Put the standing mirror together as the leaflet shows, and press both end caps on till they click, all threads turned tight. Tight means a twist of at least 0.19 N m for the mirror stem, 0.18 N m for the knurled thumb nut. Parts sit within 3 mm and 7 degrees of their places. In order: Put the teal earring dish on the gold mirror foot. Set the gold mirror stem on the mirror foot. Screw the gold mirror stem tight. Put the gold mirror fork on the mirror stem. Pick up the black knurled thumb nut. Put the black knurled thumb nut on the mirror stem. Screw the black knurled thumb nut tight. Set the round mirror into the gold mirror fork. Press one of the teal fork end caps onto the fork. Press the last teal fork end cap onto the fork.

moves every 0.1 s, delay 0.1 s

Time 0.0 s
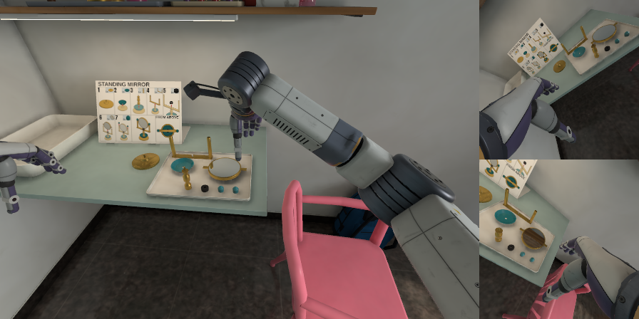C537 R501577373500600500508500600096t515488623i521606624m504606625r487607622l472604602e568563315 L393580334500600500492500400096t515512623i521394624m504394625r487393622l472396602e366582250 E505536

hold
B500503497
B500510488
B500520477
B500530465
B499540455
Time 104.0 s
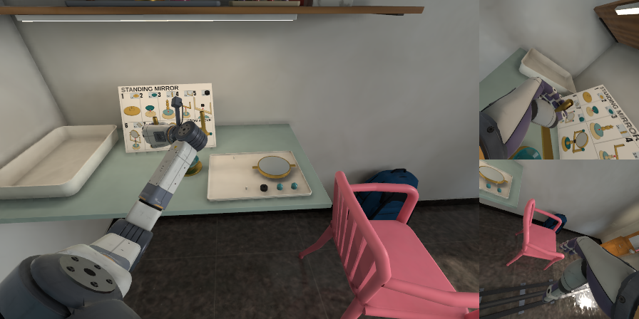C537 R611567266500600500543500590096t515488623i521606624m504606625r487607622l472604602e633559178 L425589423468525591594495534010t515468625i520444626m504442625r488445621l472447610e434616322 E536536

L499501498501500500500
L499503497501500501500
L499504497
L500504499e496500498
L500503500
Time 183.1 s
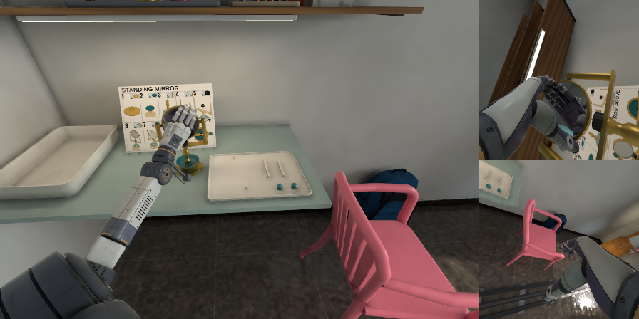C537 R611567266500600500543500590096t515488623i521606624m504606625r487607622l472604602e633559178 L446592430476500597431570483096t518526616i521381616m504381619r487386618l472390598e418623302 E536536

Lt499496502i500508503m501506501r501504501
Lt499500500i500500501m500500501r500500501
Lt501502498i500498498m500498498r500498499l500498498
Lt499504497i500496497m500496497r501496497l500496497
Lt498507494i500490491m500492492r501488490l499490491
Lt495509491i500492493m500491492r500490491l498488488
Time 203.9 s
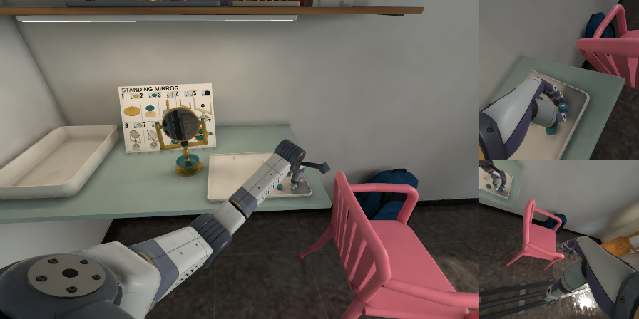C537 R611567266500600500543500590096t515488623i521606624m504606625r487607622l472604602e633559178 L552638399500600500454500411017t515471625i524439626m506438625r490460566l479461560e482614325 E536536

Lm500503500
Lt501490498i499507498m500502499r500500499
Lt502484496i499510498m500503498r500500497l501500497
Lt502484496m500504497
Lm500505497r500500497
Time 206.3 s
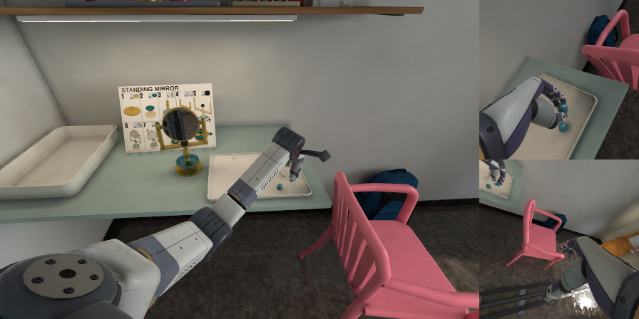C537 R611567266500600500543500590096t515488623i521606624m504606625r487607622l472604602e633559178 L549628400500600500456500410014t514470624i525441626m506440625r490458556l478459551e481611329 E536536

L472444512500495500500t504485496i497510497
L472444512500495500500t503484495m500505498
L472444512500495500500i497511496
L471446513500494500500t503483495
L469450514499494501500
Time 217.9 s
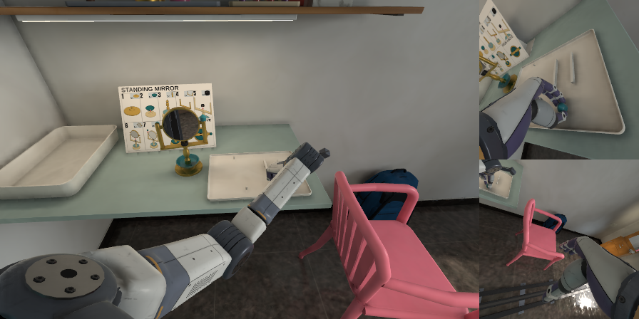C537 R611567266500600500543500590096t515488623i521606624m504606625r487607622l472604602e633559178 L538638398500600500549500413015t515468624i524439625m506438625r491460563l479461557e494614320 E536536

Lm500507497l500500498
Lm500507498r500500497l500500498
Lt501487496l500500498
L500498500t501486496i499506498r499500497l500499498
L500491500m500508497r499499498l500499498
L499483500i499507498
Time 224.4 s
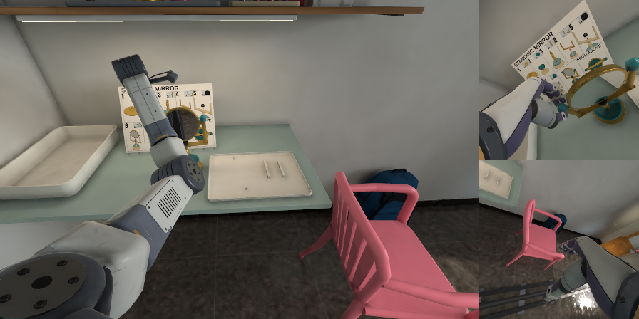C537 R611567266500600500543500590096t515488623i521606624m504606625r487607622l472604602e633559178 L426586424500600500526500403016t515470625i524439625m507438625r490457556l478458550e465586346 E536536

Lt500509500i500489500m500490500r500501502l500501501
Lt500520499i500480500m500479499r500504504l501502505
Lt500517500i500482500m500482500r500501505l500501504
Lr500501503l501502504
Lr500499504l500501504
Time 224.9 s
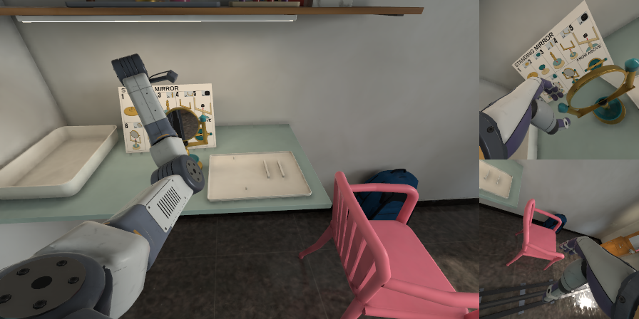C537 R611567266500600500543500590096t515488623i521606624m504606625r487607622l472604602e633559178 L426585424500600500526500403053t515487624i524420625m507418625r490460560l478460554e465586346 E536536

Ll501501504
Lr500499503l500500503
Lr500500502
hold
Lr500501501
L500496500
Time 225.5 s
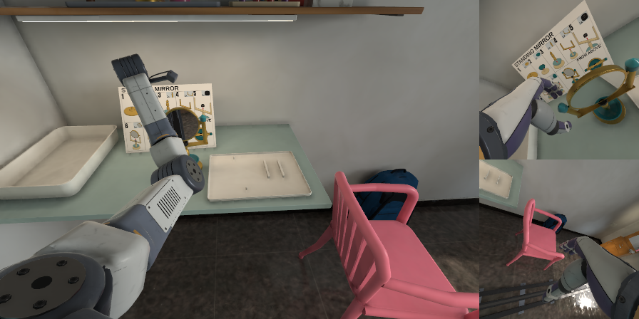C537 R611567266500600500543500590096t515488623i521606624m504606625r487607622l472604602e633559178 L426585424500600500526500403060t515491625i524416625m507415625r490459565l478461559e465586346 E536536

L500489500r500501501
L500483499
L499481497501500500500
L495479489503500501500
L490478477506501502500
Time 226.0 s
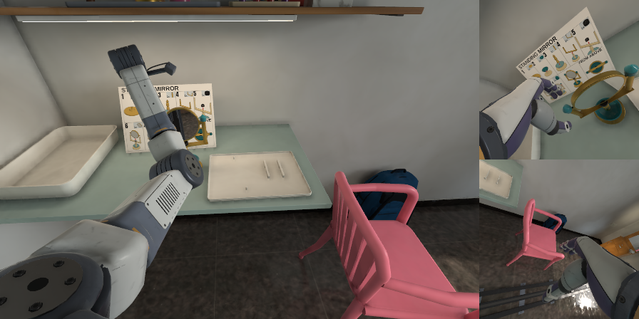C537 R611567266500600500543500590096t515488623i521606624m504606625r487607622l472604602e633559178 L426579424500600500526500403060t515491625i524416625m507415625r490460566l478461559e464582347 E536536

L485481463510501502500
L481489452513500503500e506527490
L478495444514500504500e506530488
L478500443514500504500e503530487
L480501450512500503500
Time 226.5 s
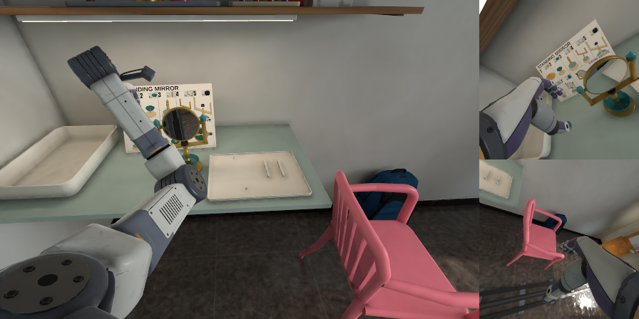C537 R611567266500600500543500590096t515488623i521606624m504606625r487607622l472604602e633559178 L417572403494598521525521406060t515491625i524416625m507415625r490460566l478461559e466591344 E536536

L484501460510500502500
L490501475506501502500
L496501489
L499501498
hold
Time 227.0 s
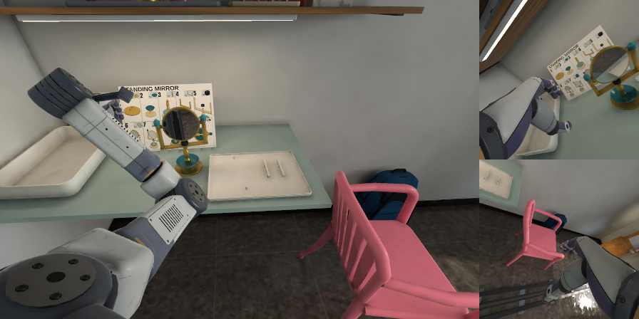C537 R611567266500600500543500590096t515488623i521606624m504606625r487607622l472604602e633559179 L412572389491594533523534409060t515491625i524416625m507415625r490460566l478461559e466599340 E536536

hold
hold
hold
hold
L500500500
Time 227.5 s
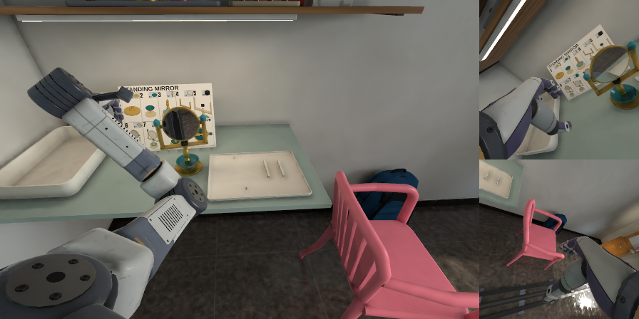C537 R611567266500600500543500590096t515488623i521606624m504606625r487607622l472604602e633559178 L412572389491594533523534409060t515491625i524416625m507415625r490460566l478461559e466599340 E536536

hold
hold
hold
hold
hold
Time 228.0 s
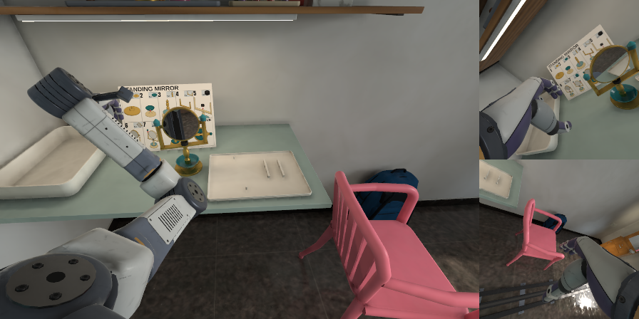C537 R611567266500600500543500590096t515488623i521606624m504606625r487607622l472604602e633559178 L411572389491594533523534409060t515491625i524416625m507415625r490460566l478461559e466599340 E536536

done
